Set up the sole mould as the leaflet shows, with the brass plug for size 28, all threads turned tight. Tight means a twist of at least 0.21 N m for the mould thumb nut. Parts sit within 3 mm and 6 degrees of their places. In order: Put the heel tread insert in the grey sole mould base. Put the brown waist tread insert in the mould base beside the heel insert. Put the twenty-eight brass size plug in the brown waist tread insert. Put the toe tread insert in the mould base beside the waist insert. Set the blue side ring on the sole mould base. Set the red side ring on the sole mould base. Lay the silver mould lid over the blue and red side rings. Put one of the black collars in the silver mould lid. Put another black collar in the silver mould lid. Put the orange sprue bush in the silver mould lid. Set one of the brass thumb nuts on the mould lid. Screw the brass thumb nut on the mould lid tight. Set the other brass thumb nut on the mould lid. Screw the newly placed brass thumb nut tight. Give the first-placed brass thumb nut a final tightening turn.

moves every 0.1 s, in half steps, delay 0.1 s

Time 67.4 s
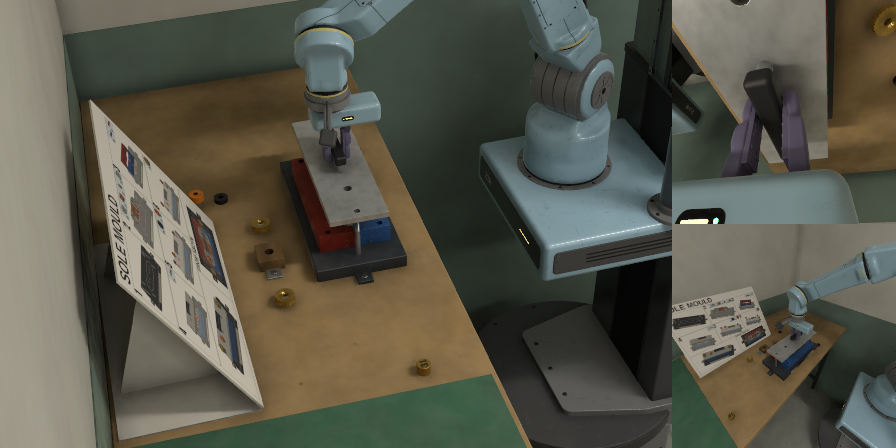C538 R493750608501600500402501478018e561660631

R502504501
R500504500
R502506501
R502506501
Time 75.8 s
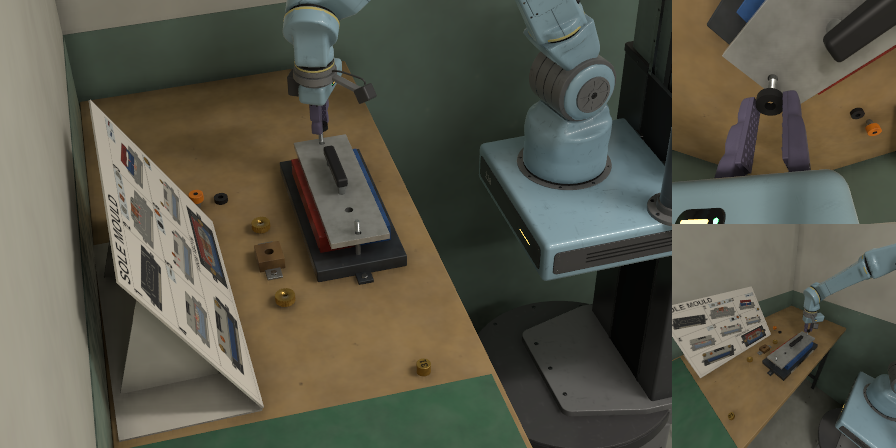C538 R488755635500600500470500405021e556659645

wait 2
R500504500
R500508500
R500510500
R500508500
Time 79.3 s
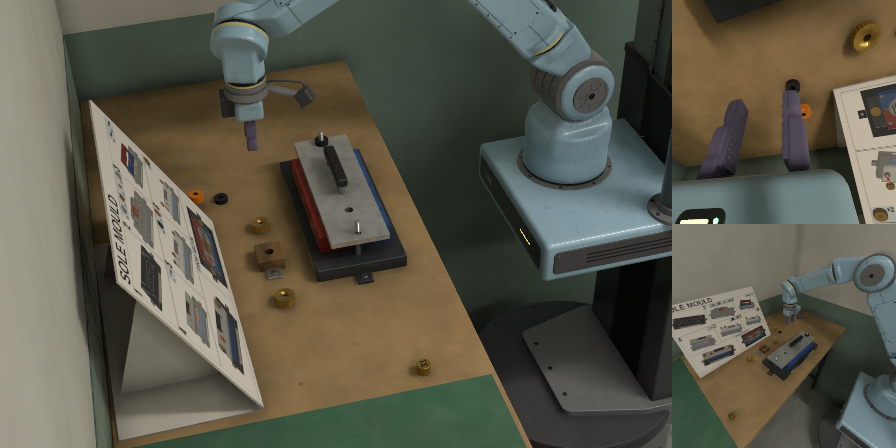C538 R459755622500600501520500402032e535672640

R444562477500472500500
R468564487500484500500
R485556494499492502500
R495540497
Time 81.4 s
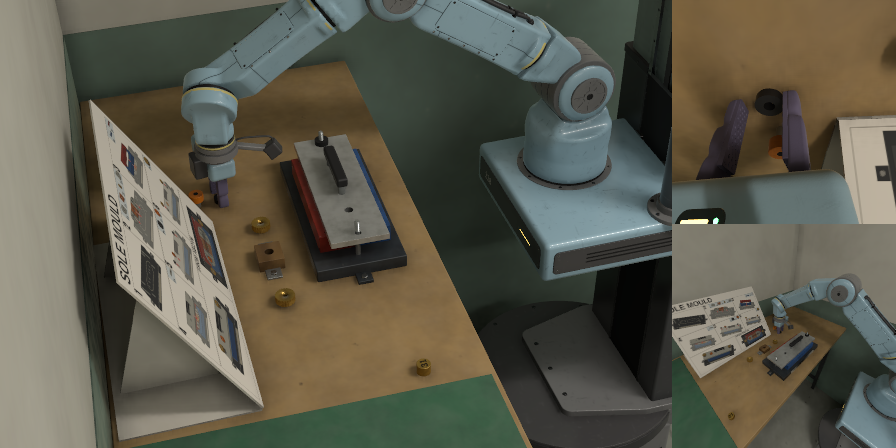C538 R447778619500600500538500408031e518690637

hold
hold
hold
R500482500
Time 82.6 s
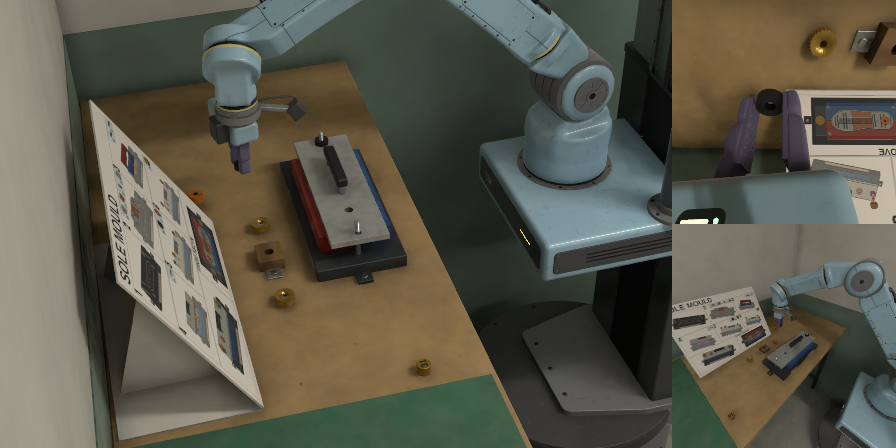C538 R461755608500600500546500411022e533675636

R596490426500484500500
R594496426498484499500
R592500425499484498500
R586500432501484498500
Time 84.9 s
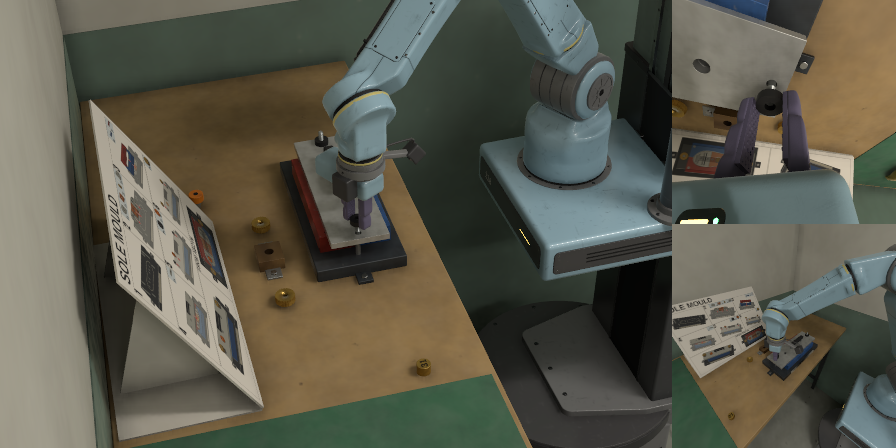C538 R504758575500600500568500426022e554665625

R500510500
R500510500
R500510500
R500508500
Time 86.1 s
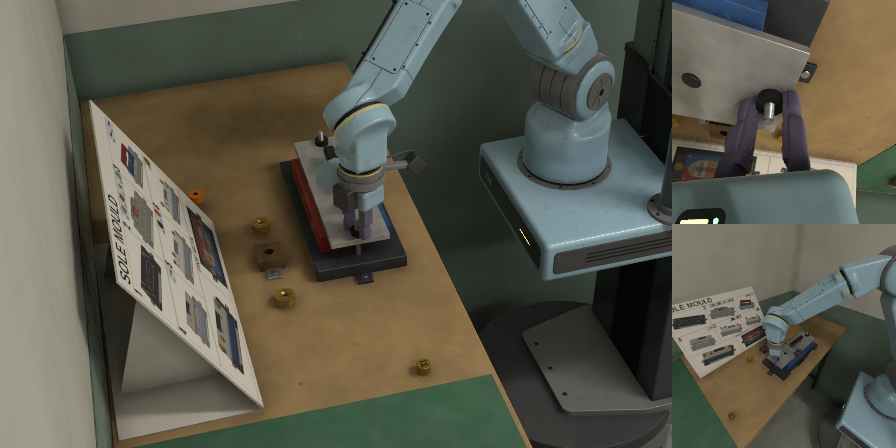C538 R504762575500600500568500426024e553667624

hold
hold
R503498497
R503488495
R503472497
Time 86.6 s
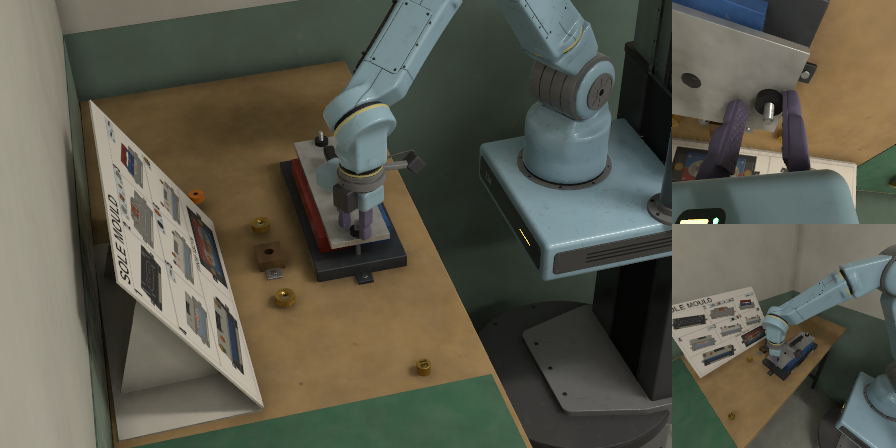C538 R505762574500600500568500426033e553667624

R487460509500498500500
R462454525500492500500
R434464545500484500500
R412482559500480500500
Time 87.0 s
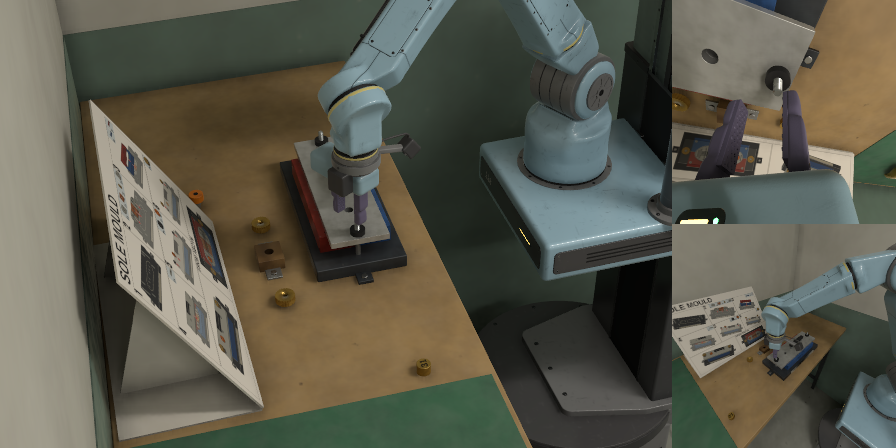C538 R501754576500600500570500428033e554665627

R400496567500476500500
R397502568500476500500
R397500568500476500500
R395500569502476501500
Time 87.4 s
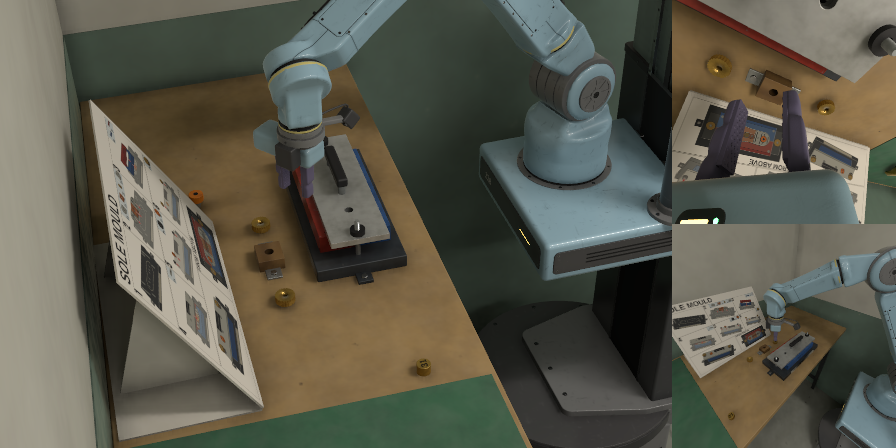C538 R480752590500600500581500441033e543669632

R397504570502476501500
R399506568500476500500
R403516563500476500500
R412530557499478502500
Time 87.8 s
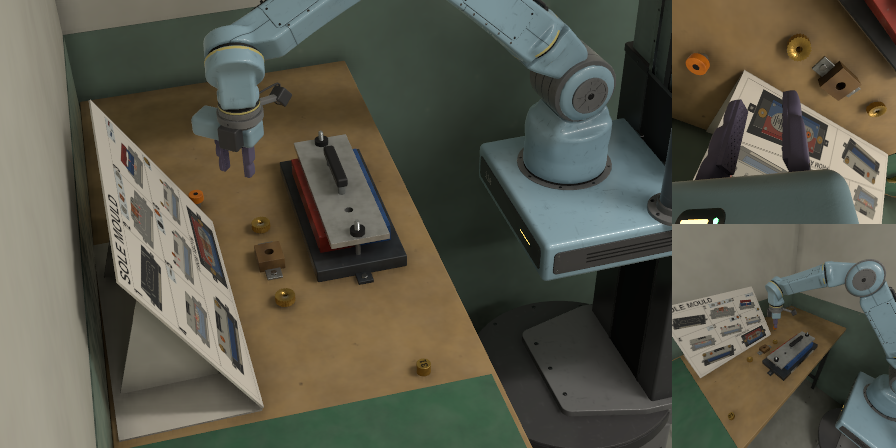C538 R457753605501600500590499457033e528678638

R432542544499484502500
R454550531500490500500
R473550516502494501500
R488540507
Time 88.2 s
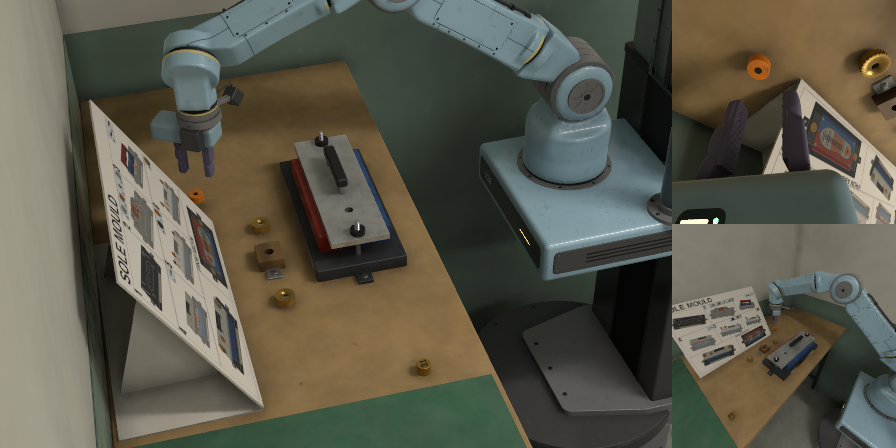C538 R442761615501600500595499469033e517690642

R496524501
R500512500
hold
hold
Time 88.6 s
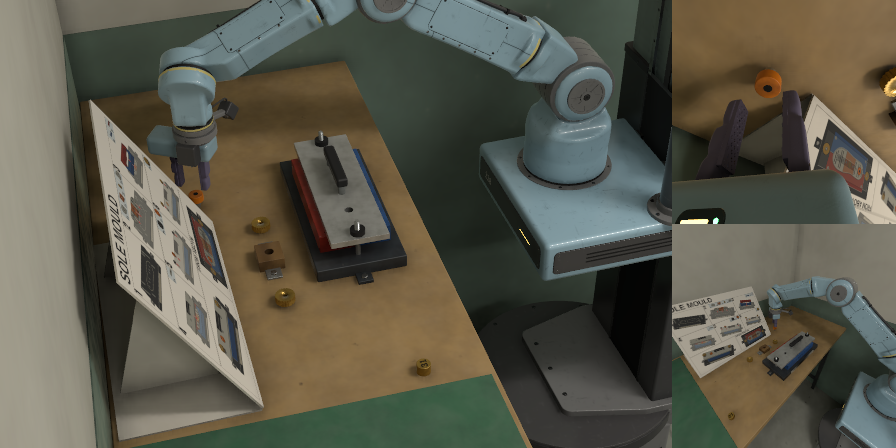C538 R440767616500600500595500470033e514693642

hold
R500508500
R500518500
R500524500
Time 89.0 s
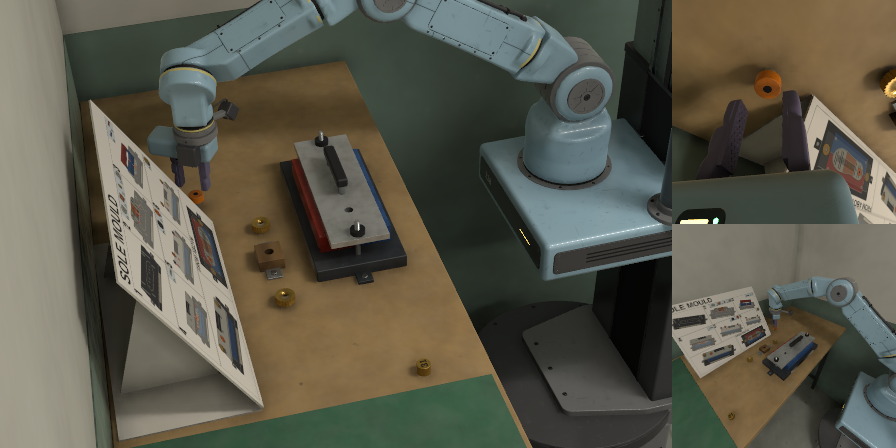C538 R440768616500600500595500470033e514693642

R500524500
R498520501
R496514501
R496506501
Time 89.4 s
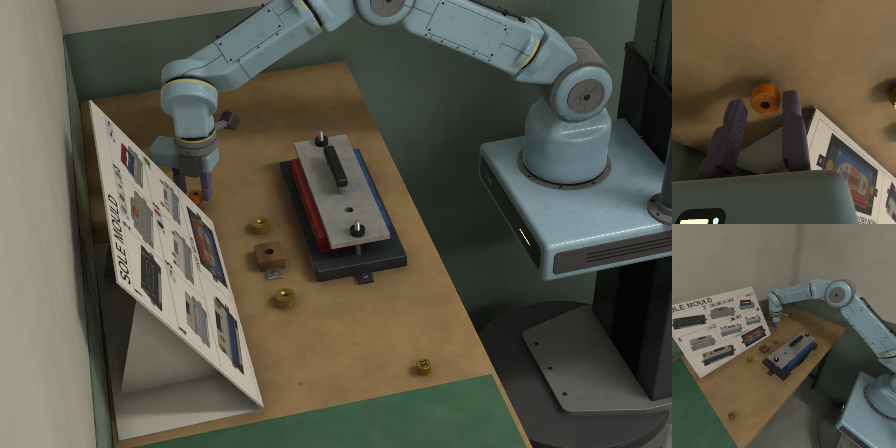C538 R440773616500600500595500470033e513695642

R498502501
hold
R500500500498500499467
hold
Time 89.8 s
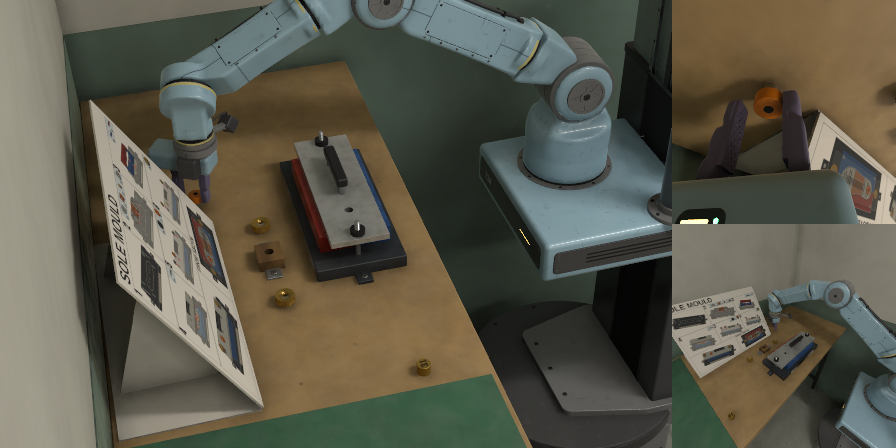C538 R440774616500600500595500470033e513696642

hold
hold
hold
hold
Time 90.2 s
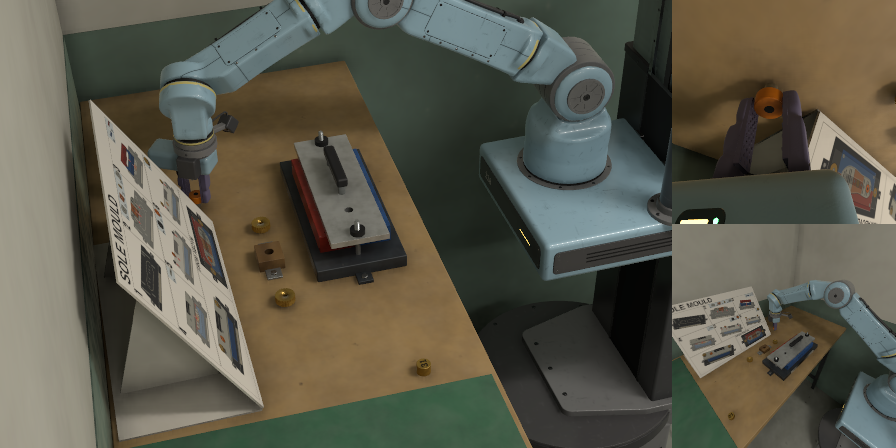C538 R440774616500600499595499470022e513696642

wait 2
R500480500
R502456499
R519432492
R540422484
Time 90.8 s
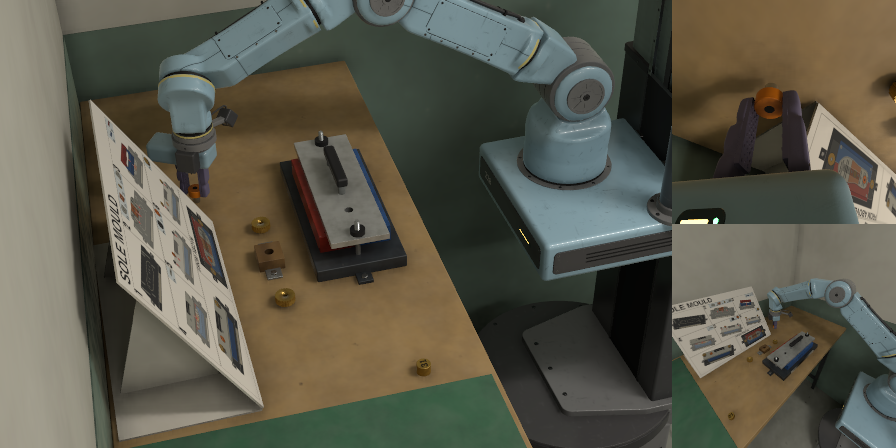C538 R440769616500600499595500470022e514694643

R570426471
R596442459
R612464453
R617484450
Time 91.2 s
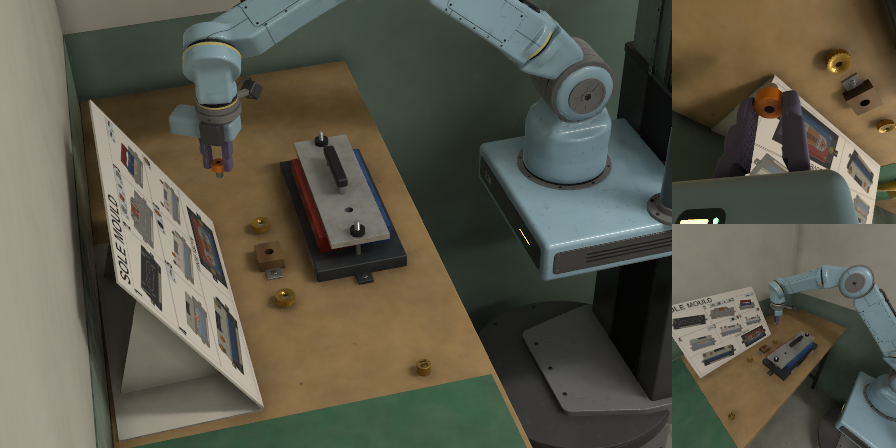C538 R454754610500600499595500470022e526679642

R619494449
R617498450
R612500451
R603502455
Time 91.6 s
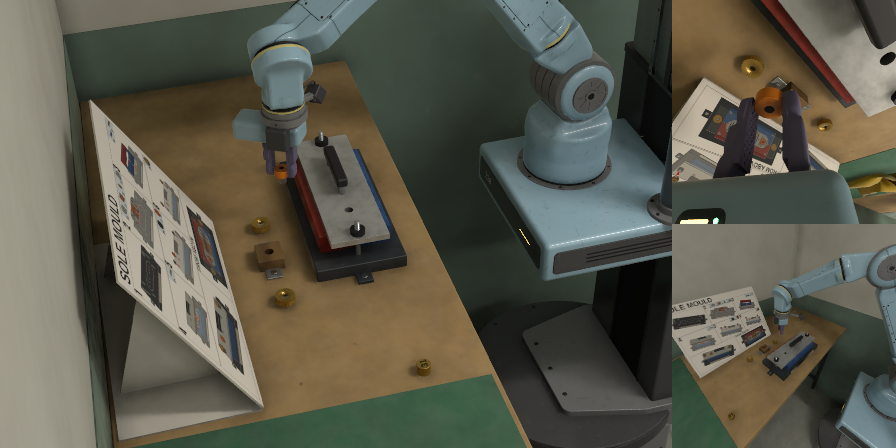C538 R480752599500600500595500470022e543666640

R586508463
R567514472
R542522482
R519524491
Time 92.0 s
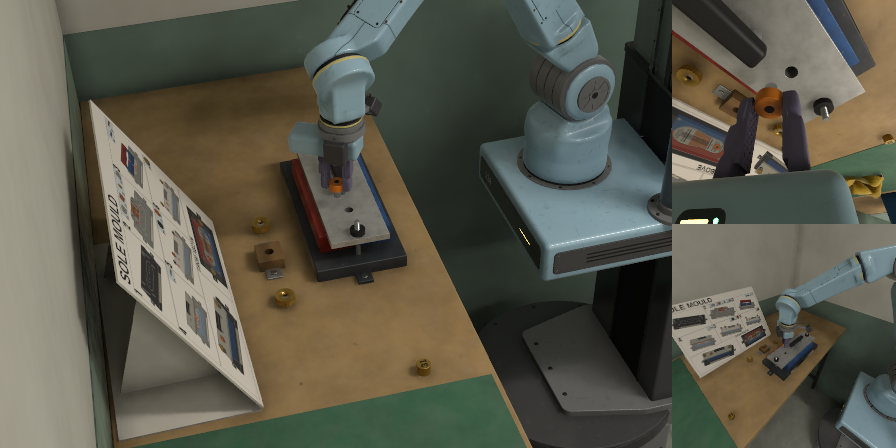C538 R499754591500600500595500470022e553661638

R507516496
hold
hold
hold
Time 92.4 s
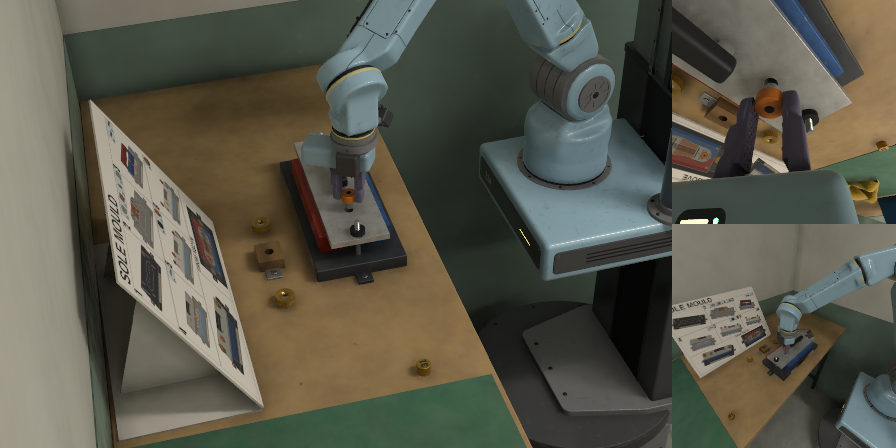C538 R502757590500600500595500470022e554661637

hold
R498502499
R498506499
R500510500
R500510500
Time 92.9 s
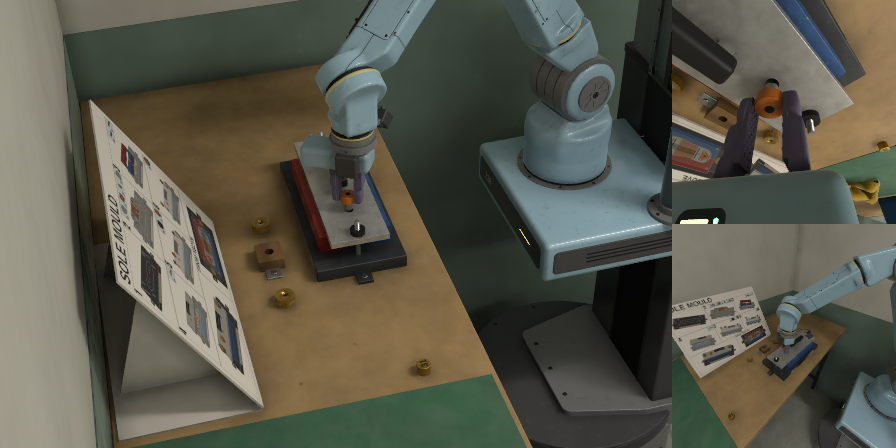C538 R502758590500600500595500470022e553662636

R500510500
R500512500e502502492
R500512500
R500510500
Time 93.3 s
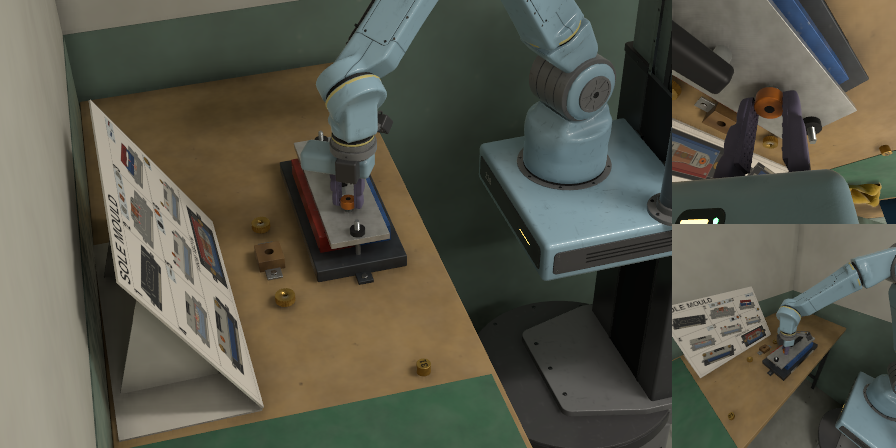C538 R502760590500600500595500470022e553662635

R499510502
R500510500
R500506500
hold
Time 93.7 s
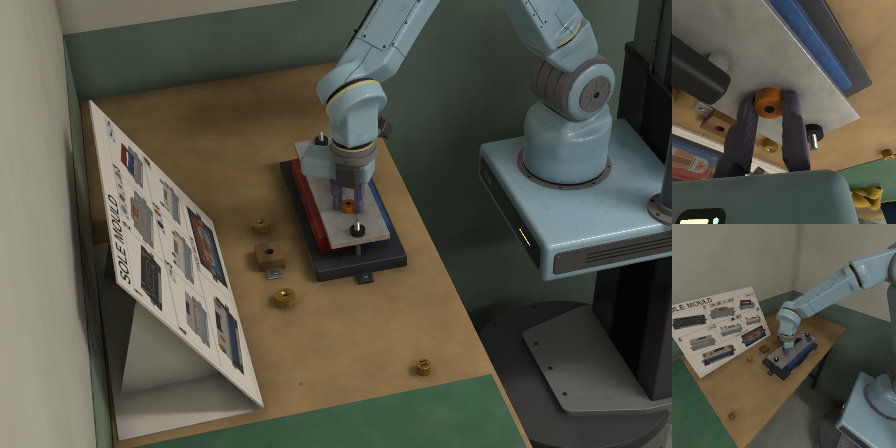C538 R502762590500600500595500470022e552663635

hold
R500500500
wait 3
R500500500500500500511
hold
R500502500
hold
hold
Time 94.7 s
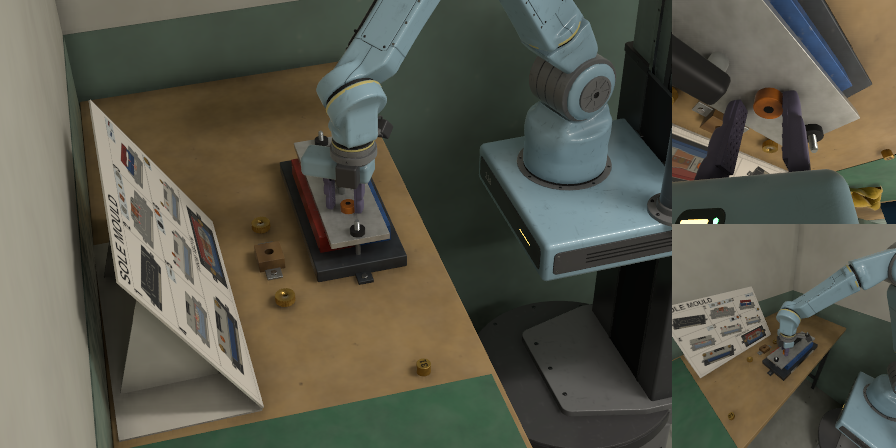C538 R502762590500600500595500470033e552663635

R504498499
R507492498
R505478497
R494466490500496500500
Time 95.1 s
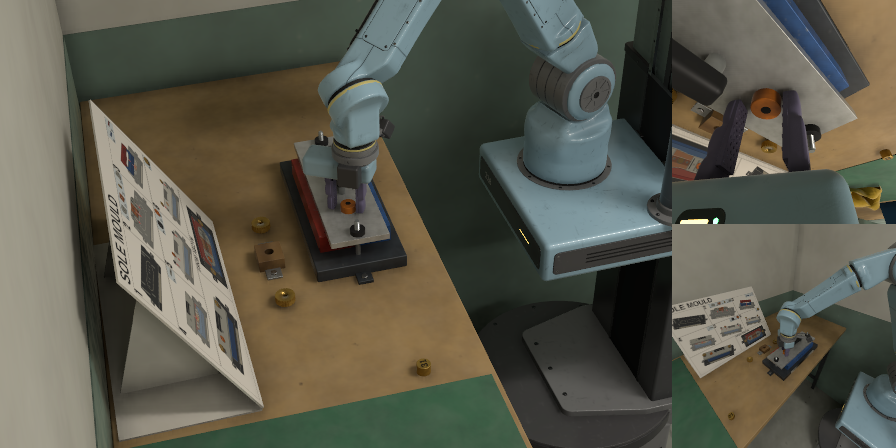C538 R503762590500600500595500470033e552663635

R480462474500486500500
R463468451500476500505
R447482428500468500500
R436496413500462500500
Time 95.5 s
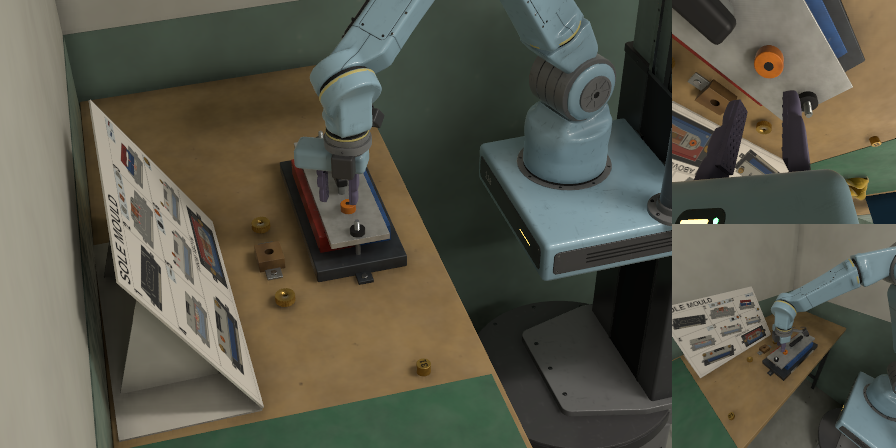C538 R499754584500600500598500479036e551664633

R435508410500458500500
R439520418499462502500
R450538431499468502500
R462552449500476500500
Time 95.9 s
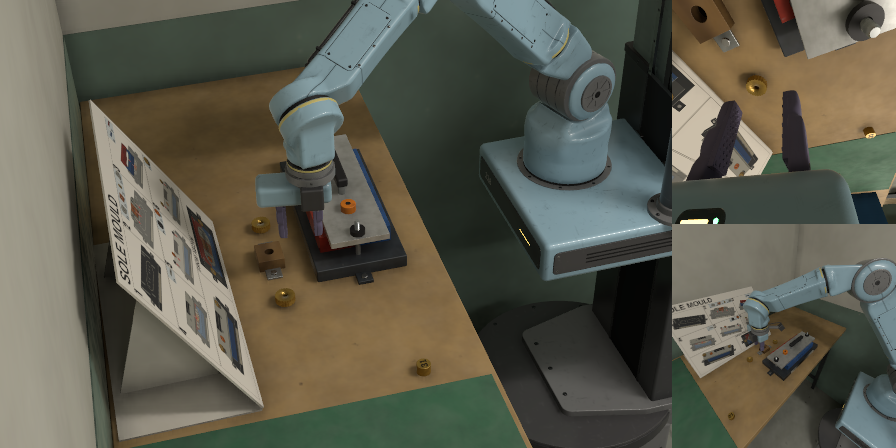C538 R485755565500600500600500509038e538677622

R476556467500486500500
R488550484499492502500
R495538495
R499526498
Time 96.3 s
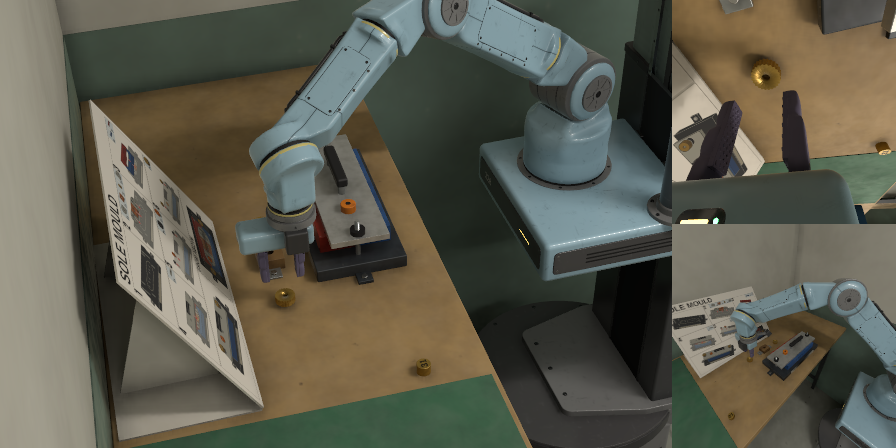C538 R479767557500600500598500522038e531688615

R500512500
hold
R500500500
hold
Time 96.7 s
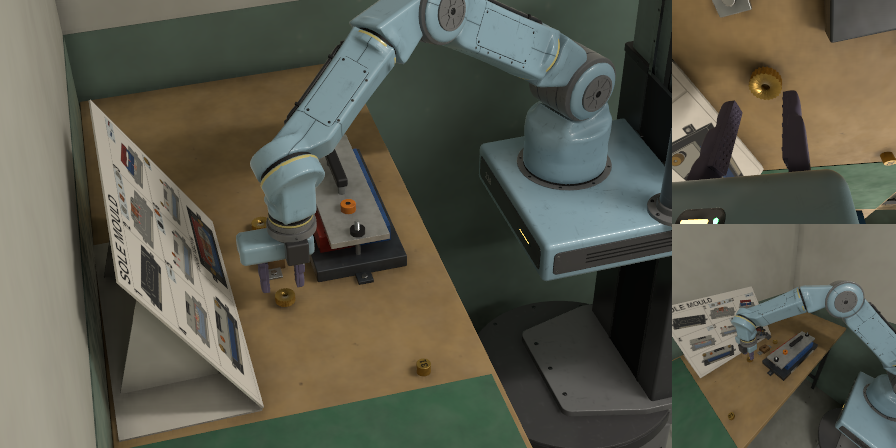C538 R479770557500600500598501522038e530689615

R500504500
R499514502
R499524502
R500526500
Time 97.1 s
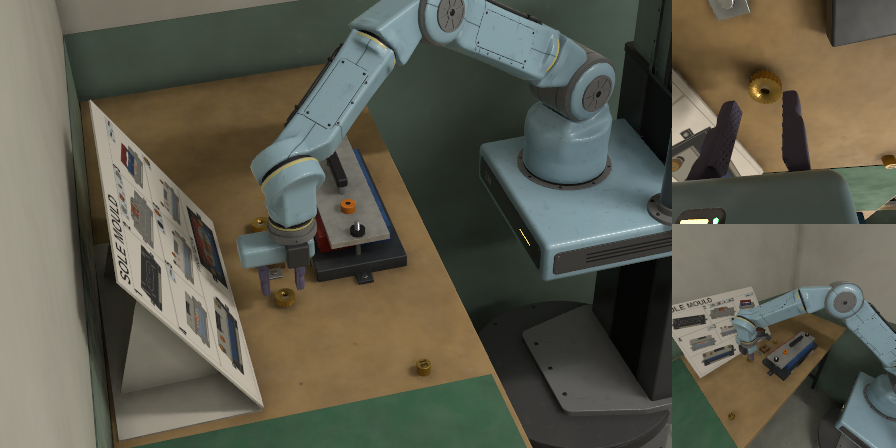C538 R479772557500600500598501522038e530690614

R500524500
R498518499
R496512499
R496506499
